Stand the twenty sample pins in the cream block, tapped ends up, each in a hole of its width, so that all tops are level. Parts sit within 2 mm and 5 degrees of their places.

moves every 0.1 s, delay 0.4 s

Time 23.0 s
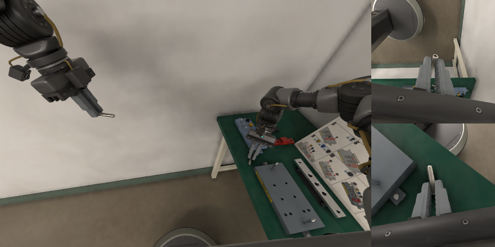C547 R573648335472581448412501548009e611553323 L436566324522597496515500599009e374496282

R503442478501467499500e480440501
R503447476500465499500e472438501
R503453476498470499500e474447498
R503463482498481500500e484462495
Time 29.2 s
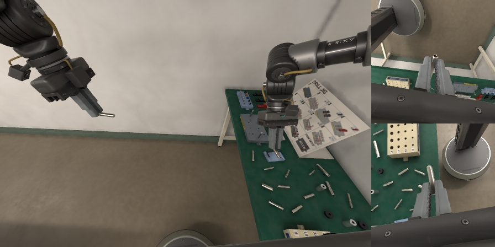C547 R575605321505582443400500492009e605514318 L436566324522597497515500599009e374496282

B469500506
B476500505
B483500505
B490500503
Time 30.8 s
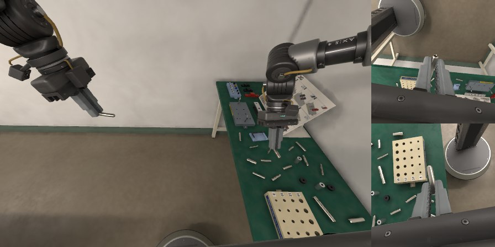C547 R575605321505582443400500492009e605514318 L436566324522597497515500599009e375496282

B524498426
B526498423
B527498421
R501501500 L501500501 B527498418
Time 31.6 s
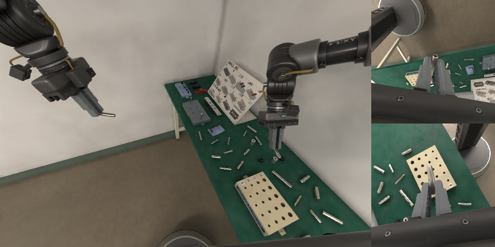C547 R575605321505582443400500492009e605514318 L436566324522597496515500599009e375495282

B529497413
R500499499 B529497413
B528497415
B528497416
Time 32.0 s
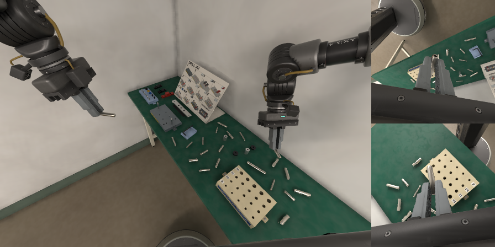C547 R576605321505582443400500492009e605514318 L436566324522597496515500599009e375495282

B526497420
B526497423
B524498427
B523498430
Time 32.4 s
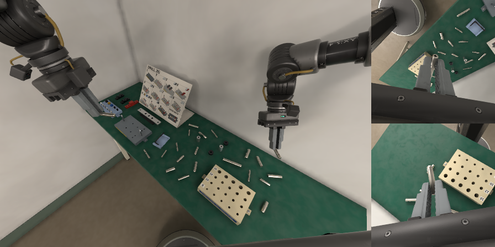C547 R576605321505582443400500492009e605514317 L436566324522597496515500599009e375495282

B521498435
B520498439
R500500500 B518498445
B517498449
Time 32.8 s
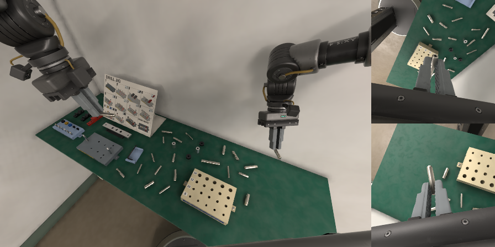C547 R576605321505582443400500492009e605514317 L436566324522597496515500599009e375495282

L499500499 B514498456
B512499465
B510499470
L499499497 B507499476
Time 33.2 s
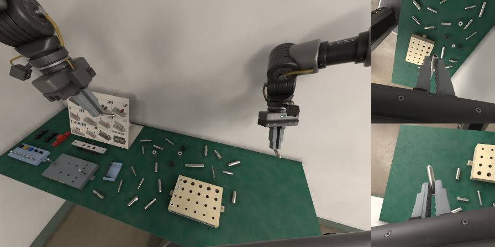C547 R575605321505582443400500492009e605514318 L436566324522597496515500599009e375495282

R498499499 B504499482
R498499500 L499499498 B502499489
hold
hold
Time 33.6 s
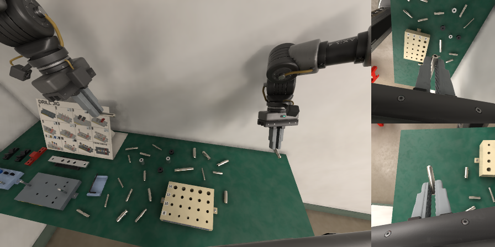C547 R575605321505582443400500492009e605514318 L436566324522597496515500599009e374495282

hold
hold
hold
R501500500
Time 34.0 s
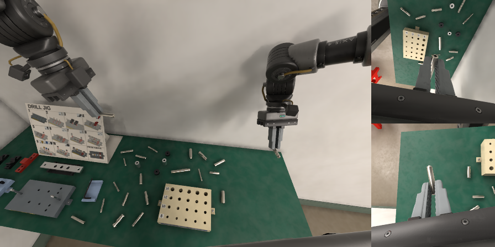C547 R575605321505582443400500492009e604514318 L436566324522597496515500599009e374495281

L500500500
hold
hold
R491492495500497504500 L504513499 B500500500
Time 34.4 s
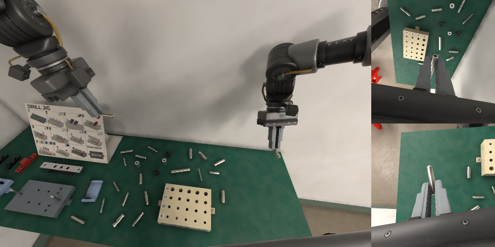C547 R575605321505582443400500492009e604514318 L436566324522597497515500599009e374496281

R480488489501494511500 L508528499500501500500
R466496481504486524500 L511546498500502500500
R456510476507479535500 L511556498500503500500
R450522473510475542500e542540487 L513564497500503500500e502531527
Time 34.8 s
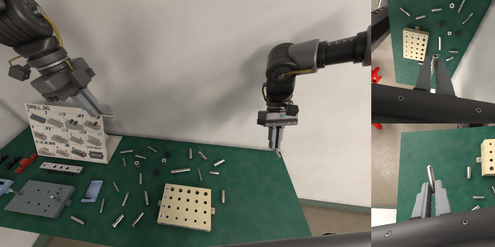C547 R575605321505582443400500492009e605514318 L436566324522597497515500599009e374496282

R450529474513474543500 L513564498500503500500e505532528
R451534475517475542500 L512565499501503500500e507535528
R450537475521475541500 L511565499501503499500e509538528
R451539475523476538500 L510565498501503499500
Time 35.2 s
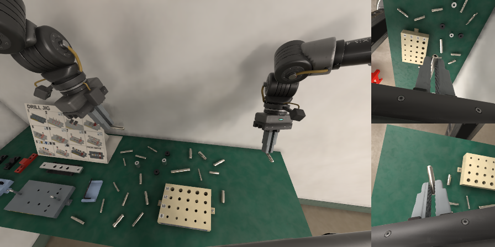C547 R564604315492584446407474474009e613516314 L440582323522597496517501599009e374503289

R452541475526477536500 L509565498500503500500
R454543476528479534500 L510565498500503500500
R456543478529481532500 L510564499
R458544479530483529500 L511564498501502500500e515547518
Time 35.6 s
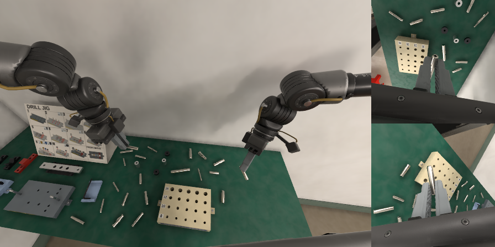C547 R544617305462581456448442437009e623534311 L444608322522597495521500598009e377517300

R460546479531485526500 L509566498501503500500e515549515
R465544482527489520500 L509564498
R471542483522492515500 L508565498500502500500
R480535489514496509500e488541492 L508560499501502499500
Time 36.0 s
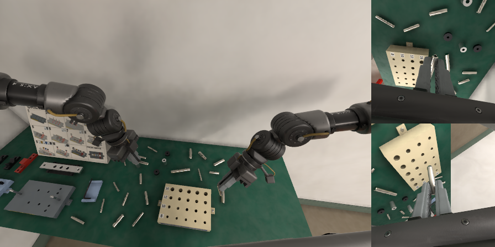C547 R526633295438572468497457410009e625556312 L449634322522597494525501597009e382535310

R488527492 L506554500e510549499
R495514497 L504540500501501500500e506538497
R498506497 L502529499
L501515500
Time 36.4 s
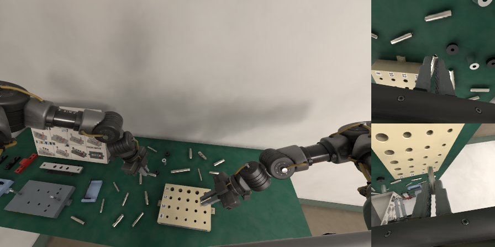C547 R512648289424561479519491402009e622581309 L452656321521597493528500596009e389555315

L501508500
hold
hold
hold
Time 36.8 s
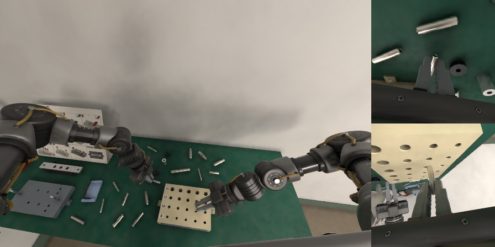C547 R508657286421559482522500402009e619588308 L454677321522597493530500595009e392570315

R501501501
R502503501
R502505501499500500500
R501506500
R500506500
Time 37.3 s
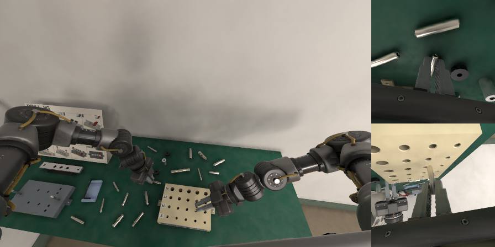C547 R508657286421559482522500402009e619588308 L454679321522597494530500595009e392572315

R500506500
R500506500
R500506500
R500506500
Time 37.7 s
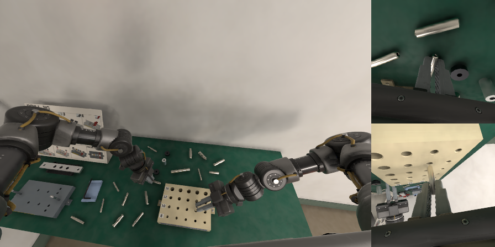C547 R509659286421559482522499402009e619589308 L454679321522597493530500595009e392572315

R500506500
R500506500
R500506500
R500504500
